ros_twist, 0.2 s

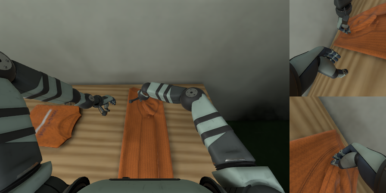R 607 31 38, -1 -1 -100, 99 17 -1, 0, tips 13 31 105, 18 42 106, 3 43 107, -11 39 103. L 491 210 120, -1 -1 -100, -91 42 0, 40, tips 13 -13 104, 18 -66 105, 3 -66 105, -10 -66 102. Base. Head 0 52. Camera 131 1 688, 61 0 -79, 0 -100 0

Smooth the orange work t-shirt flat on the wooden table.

right_twist: {linear: {x: -0.008, y: 0.028, z: -0.012}, angular: {x: 0.00, y: 0.00, z: 0.00}}
right_gripper: {position: 0.000}
right_thumb: {thumb_x: 0.000, thumb_y: 0.000, thumb_z: 0.000}
right_index: {index_x: 0.000, index_y: 0.000, index_z: 0.000}
right_middle: {middle_x: 0.000, middle_y: 0.000, middle_z: 0.000}
right_ring: {ring_x: 0.000, ring_y: 0.000, ring_z: 0.000}
left_twist: {linear: {x: 0.000, y: 0.000, z: 0.000}, angular: {x: 0.00, y: 0.00, z: 0.00}}
left_gripper: {position: 0.041}
left_thumb: {thumb_x: 0.000, thumb_y: 0.000, thumb_z: 0.000}
left_index: {index_x: 0.000, index_y: 0.000, index_z: 0.000}
left_middle: {middle_x: 0.000, middle_y: 0.000, middle_z: 0.000}
left_ring: {ring_x: 0.000, ring_y: 0.000, ring_z: 0.000}
cmd_vel: {linear: {x: 0.000, y: 0.000}, angular: {z: 0.00}}
head: {pan: 0.00, tilt: 0.00}
